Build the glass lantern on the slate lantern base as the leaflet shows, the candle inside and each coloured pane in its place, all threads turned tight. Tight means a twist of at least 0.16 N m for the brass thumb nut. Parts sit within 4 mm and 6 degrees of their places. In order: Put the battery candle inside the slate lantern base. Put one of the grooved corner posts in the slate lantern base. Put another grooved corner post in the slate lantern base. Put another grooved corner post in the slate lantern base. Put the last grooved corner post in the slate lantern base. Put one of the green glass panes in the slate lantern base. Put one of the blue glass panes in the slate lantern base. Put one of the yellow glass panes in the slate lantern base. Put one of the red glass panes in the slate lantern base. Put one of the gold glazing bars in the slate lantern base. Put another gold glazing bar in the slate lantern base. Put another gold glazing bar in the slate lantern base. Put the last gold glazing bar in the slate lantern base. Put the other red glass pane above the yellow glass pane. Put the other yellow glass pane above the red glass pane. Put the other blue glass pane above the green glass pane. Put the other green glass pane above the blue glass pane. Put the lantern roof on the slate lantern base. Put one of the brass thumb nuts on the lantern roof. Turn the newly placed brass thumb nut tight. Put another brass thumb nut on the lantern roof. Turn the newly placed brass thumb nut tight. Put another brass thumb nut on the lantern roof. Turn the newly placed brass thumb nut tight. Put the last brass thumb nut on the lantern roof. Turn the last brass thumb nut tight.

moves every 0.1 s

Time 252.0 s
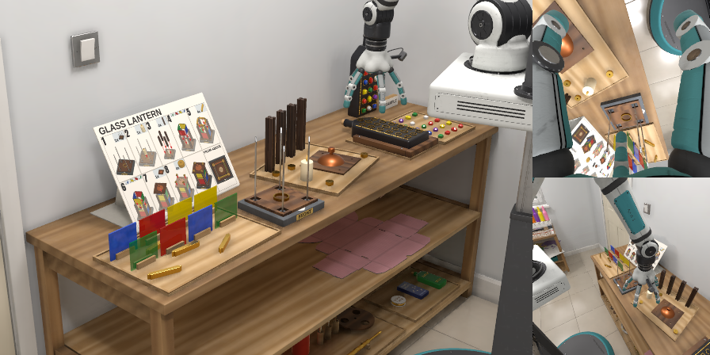C523 R575676818500600500458500409158t500410647i585472647m553573647r447573647l415472647e605528770

R501499499
R501497499t500504500i496501500m498497500r502497500l504501500
R501493499t500507500i493502500m496494500r504494500l507502500
R501493499t500510500i491503500m494492500r506492500l509503500
R501496500t500510500i491503500m494492500r506492500l509503500
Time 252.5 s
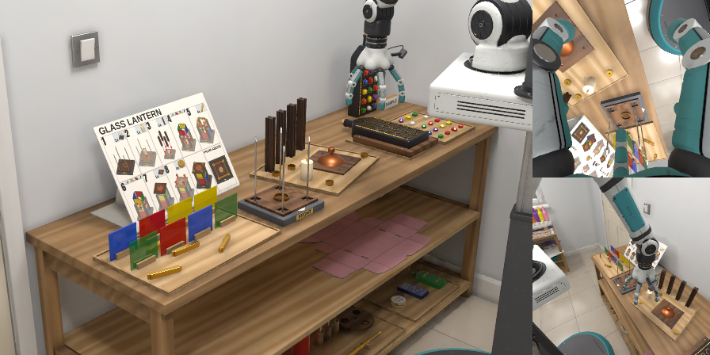C523 R575674818500600500458500409146t500419647i577475647m548565647r452565647l423475647e606527769

Rt500509500i490503500m494492500r506492500l510503500
Rt500506500i490504500m494491500r506491500l510504500
Rt500505500i490504500m494491500r506491500l510504500
Rt500505500i490504500m494491500r506491500l510504500
Rt500506500i490503500m493491500r506491500l510503500
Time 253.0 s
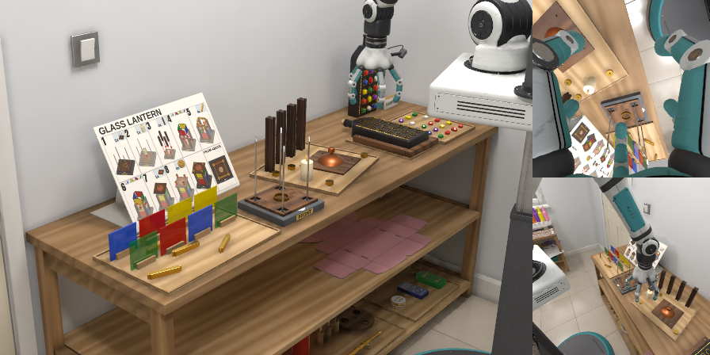C523 R575674818500600500458500409118t500430647i562480647m538552647r462552647l438480647e606527769

R502498498t500507500i489503500m493491500r507491500l511503500
Rt500508500i489503500m493491500r507491500l511503500
Rt500509500i489503500m493491500r507491500l511503500
Rt500509500i489504500m493491500r507491500l511504500
Rt500509500i489504500m493491500r507491500l511504500
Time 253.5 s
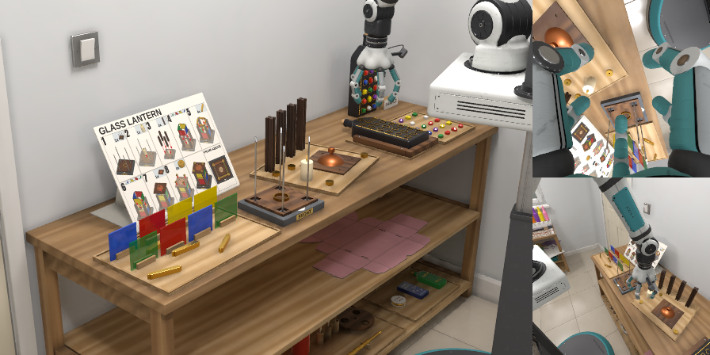C523 R575673818500600500458500409087t500443647i546485647m528539647r471539647l454485647e606527768

Rt500509500i489504500m493490500r507490500l511504500
Rt500510500i489504500m493490500r507490500l511504500
Rt500510500i494502500m497495500r503495500l506502500 B502498505
Rt500511499i494502499m497495499r503495499l506502499 B508492519
Rt500511499 B516484537
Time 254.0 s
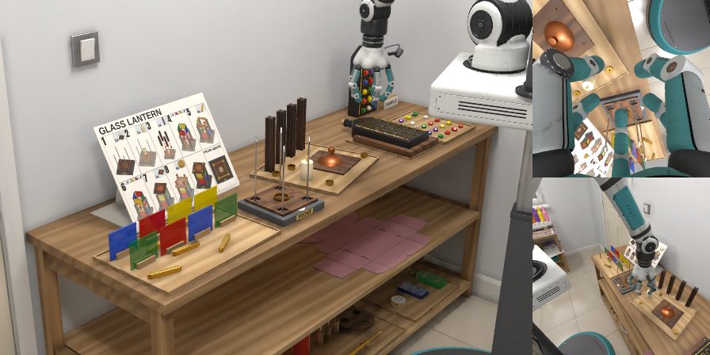C523 R571673817500600500461500408060t500458647i534489647m521529647r479529647l466489647e604527769

Rt500506500 B523479549
Rt500505500i499500500m499499500r501499500l501500500 B525477553
Rt500502499i496501499m497497499r503497499l504501499 B522480548
Rt500511496i484505494m490486494r510486494l516505494 B515486535
Rt500502500i500500501m500501500r500501500l500500501 B507494516
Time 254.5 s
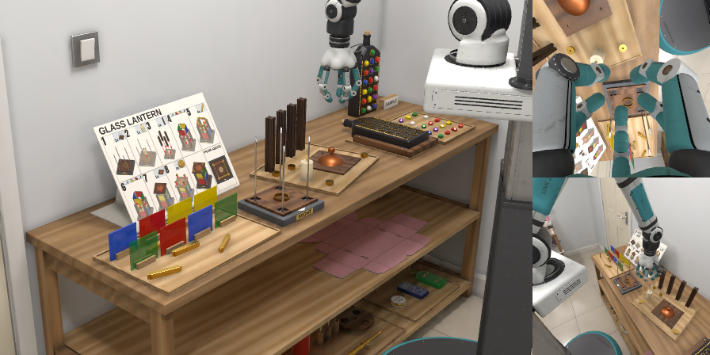C523 R549674819500600500476500403045t500466645i528491645m517524645r483524645l472491645e589527775

Rt500506498i493502497m496494497r505494497l508502497
Rt500496502i508497503m505507503r495507503l492497503
Ri506498502
hold
Rm502503501r498503501l496499501
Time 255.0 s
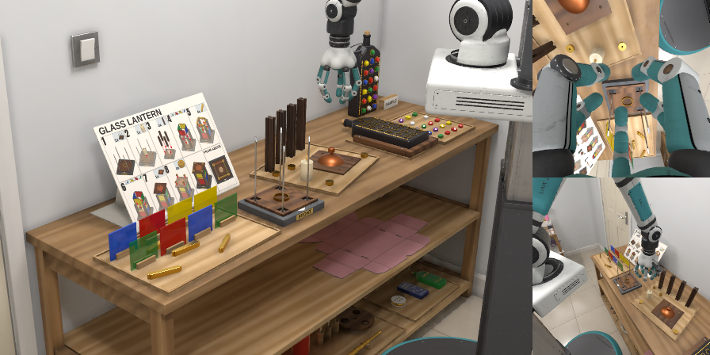C523 R549673817500600500477500403049t500466646i531490646m519526646r481526646l469490646e589527775

hold
hold
R496506501
R490515504500501500500
R484526506
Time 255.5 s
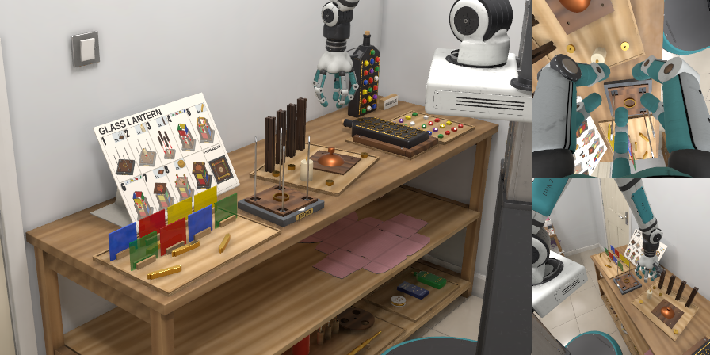C523 R546678819500600500476500403051t500466646i532490647m520527646r480527646l468490647e586530777

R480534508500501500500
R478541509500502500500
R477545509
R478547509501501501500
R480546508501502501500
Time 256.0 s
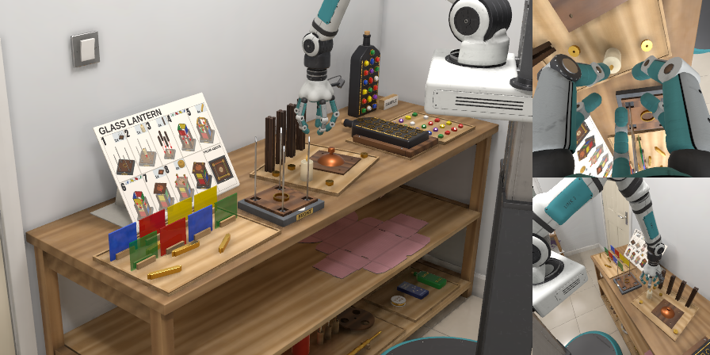C523 R534699823501600500474500404051t500466646i532490647m520527646r480527646l468490647e572549787

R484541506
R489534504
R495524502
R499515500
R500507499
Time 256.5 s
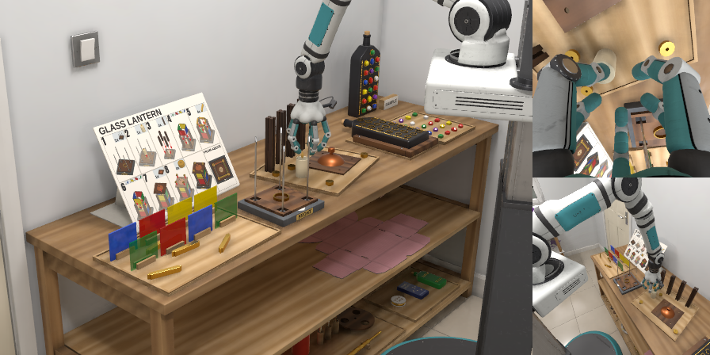C523 R529716825501600500472500404051t500466646i532490647m520527646r480527646l468489647e565564791

hold
hold
hold
R501491500
R501486501
R497492507
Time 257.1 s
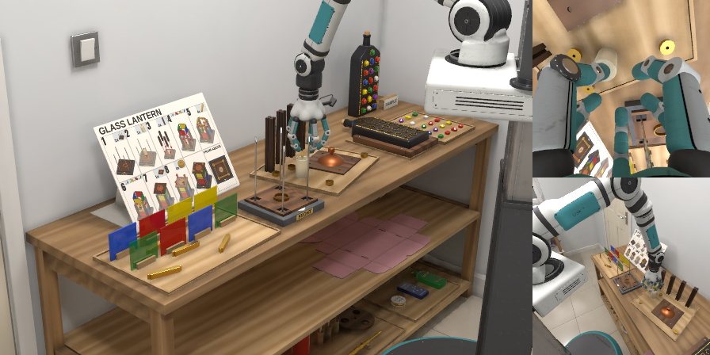C523 R529714825500600500472500404051t500466646i532490647m520527646r480527646l468489647e566562791

R494504512
R494511513
R495511511
R498507506
R500502502
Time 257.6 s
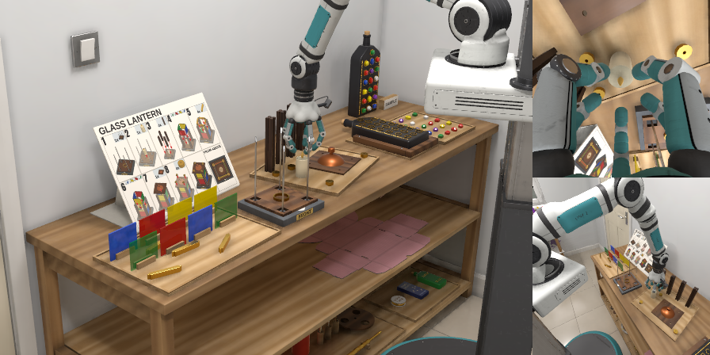C523 R526718831500600500472500404051t500466646i532490647m520527646r480527646l468489647e565569793

hold
hold
R501506499
R501515499
R501519499
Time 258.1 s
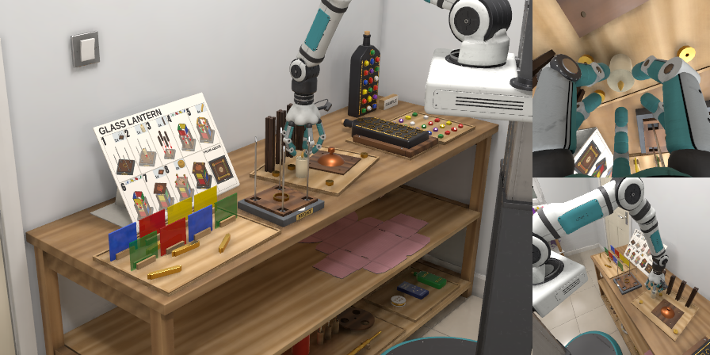C523 R526720831500600500472500404051t500466646i532490647m520527646r480527646l468489647e564572794

R500519500t500501500i498501500m499499500r501499500l502501500
R501516500t500505500i495502500m497496500r503496500l505502500
R501512499t500508500m495493500r505493500l508503500
R501506499t500510500i495502500m497496500r503496500l505501500
Rt500504500i495502500m497496500r503496500l505501500
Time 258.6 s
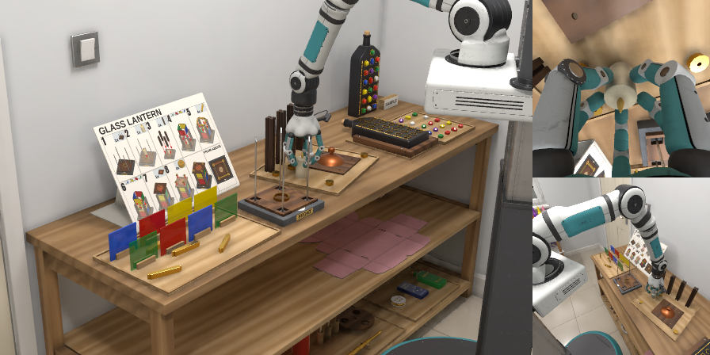C523 R526729831500600500472500404040t500472646i528491647m517523647r484523647l473491647e563578795

Rt500504500i495501500m498496500r502496500l504501500
Rt500511494i483505491m490485491r510485491l517506491
Rt500523487i469510479m481473479r519473479l531510479
Rt500527482i464512472m477469472r523469472l536512472
Rt500525484i467511475m478471475r521471475l534511475
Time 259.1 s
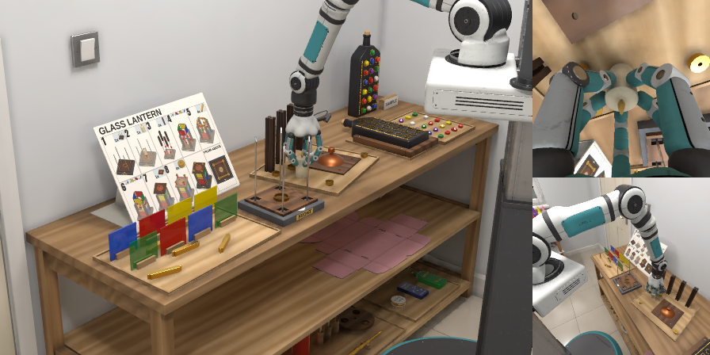C523 R526729831500600500472500404031t500477645i522492645m515519646r486519645l478493645e563578795

Rt500525483i467512474m478471474r522471474l534511474
R501497499t500527482i465512472m476469471r523469471l536512472
R501489499i464513471m476468469r524468469l537512470
R501479499t500528481i463513470m475467468r525467468l538512469
R501466498m475467467r525466467l539512468
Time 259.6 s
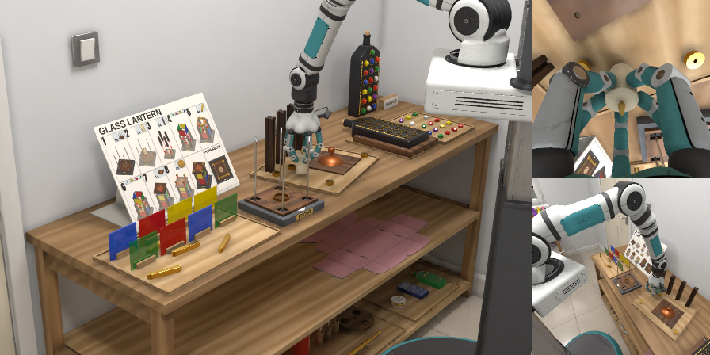C523 R526725831500600500472500404031t500478645i522493645m515519645r486520645l478493645e564574795

R503456494i463513469
R506451486500501500500
R509451477500502500500
R509454467500502500500
R508459460499503500500
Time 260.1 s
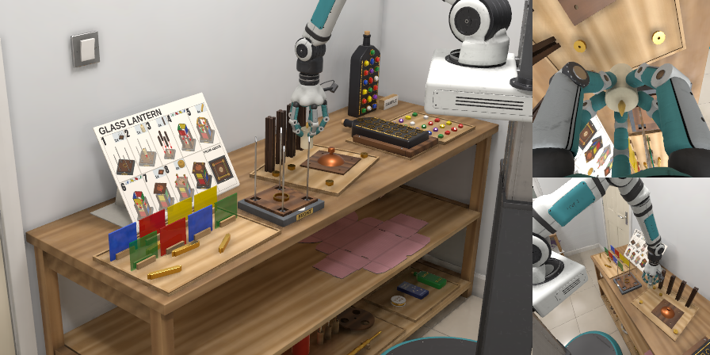C523 R529700822499600501470501405031t500478645i522493645m514519645r486519645l478493645e569551786

R505466454499503500500
R501472450499503500500
R493478448499504499500
R484483449499504499500
R475488451500504500500
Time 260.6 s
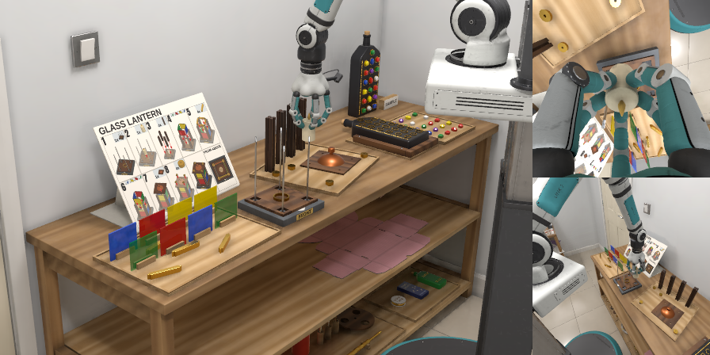C523 R527686795500600500464500407031t500478645i522493645m514519645r486519645l478493645e571536768

R469492455500504500500
R467495463499503500500
R469498471499503500500i463514470m474467467l539511469
R476500481
R483501489499501501500
